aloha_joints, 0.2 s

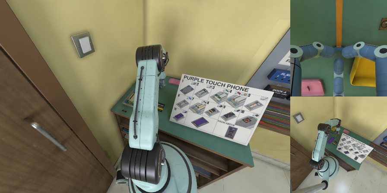R joints 110 52 69 12 63 -53, -237 -596 30, -1 1 -100, 46 -89 -1, 14, tips 0 -15 132, 13 8 133, -13 8 133. Torso joints 143. Base. Head -97 43. Camera -26 128 599, -9 -73 -68, -99 13 0
[1.914, 0.914, 1.206, 0.206, 1.102, -0.922, 0.10, 0.000, -0.015, 0.132, 0.013, 0.008, 0.133, -0.013, 0.008, 0.133, 0.143, 0.000, 0.000, 0.000, -1.698, 0.749]

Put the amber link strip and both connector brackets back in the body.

[1.908, 0.929, 1.219, 0.209, 1.074, -0.921, 0.10, 0.000, -0.015, 0.132, 0.013, 0.008, 0.133, -0.013, 0.008, 0.133, 0.143, 0.000, 0.000, 0.000, -1.697, 0.748]
